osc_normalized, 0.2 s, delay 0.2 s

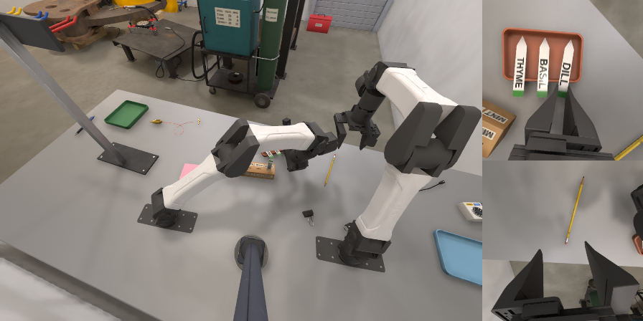R 396 -297 121, -4 -2 -100, -9 100 -2, 75. L 413 -85 24, 38 17 -91, 39 -92 -1, 15. Camera -89 13 634, 56 11 -82, 19 -98 0

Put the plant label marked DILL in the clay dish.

[0.000, 0.000, 0.000, 0.000, 0.000, 0.000, -1.00, 0.001, -0.002, -0.003, 0.000, 0.000, 0.000, 0.19]
